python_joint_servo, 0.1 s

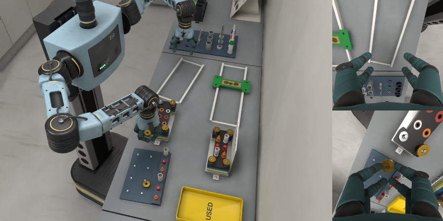R joints 95 49 -102 122 88 -82 24, 392 -147 116, 1 -1 -100, 66 75 0, 22, tips 19 -19 131, 19 20 131, -19 10 128, -19 -9 128. L joints 111 104 -103 140 -88 98 -128, 296 355 171, 0 0 -100, -96 -27 0, 67, tips 19 41 131, 19 -41 131, -19 -41 131, -19 41 131. Torso joints 729. Base. Camera 799 -768 1115, -31 58 -75, 88 47 1
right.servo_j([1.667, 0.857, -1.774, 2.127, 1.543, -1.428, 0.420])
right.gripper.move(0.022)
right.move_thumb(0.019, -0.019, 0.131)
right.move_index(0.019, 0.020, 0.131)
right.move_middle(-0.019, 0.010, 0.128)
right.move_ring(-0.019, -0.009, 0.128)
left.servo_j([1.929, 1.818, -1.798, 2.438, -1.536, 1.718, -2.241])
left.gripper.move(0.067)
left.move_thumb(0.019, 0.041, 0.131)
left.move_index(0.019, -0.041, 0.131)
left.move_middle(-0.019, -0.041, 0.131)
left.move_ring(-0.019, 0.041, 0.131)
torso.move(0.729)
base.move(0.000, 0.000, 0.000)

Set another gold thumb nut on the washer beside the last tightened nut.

right.servo_j([1.669, 0.686, -1.745, 2.102, 1.575, -1.434, 0.602])
right.gripper.move(0.008)
right.move_thumb(0.019, -0.014, 0.129)
right.move_index(0.019, 0.012, 0.128)
left.servo_j([1.929, 1.820, -1.798, 2.438, -1.536, 1.716, -2.242])
left.gripper.move(0.068)
left.move_index(0.019, -0.043, 0.131)
left.move_ring(-0.019, 0.042, 0.131)
